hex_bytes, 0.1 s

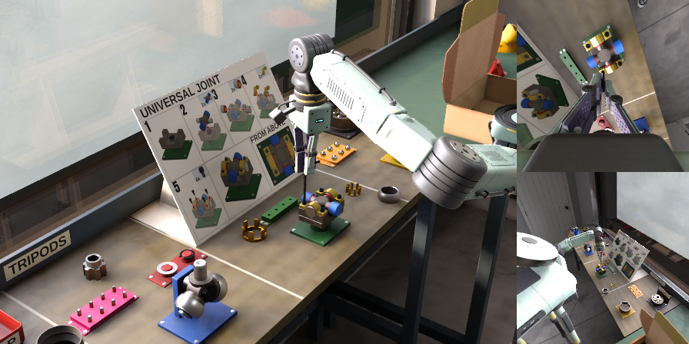R 103 709 1298, 0 100 0, 41 0 -91, 4. Base. Camera 876, 0 49 87, 100 0 0

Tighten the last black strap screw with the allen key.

7F880A800804802A88FFD800800800
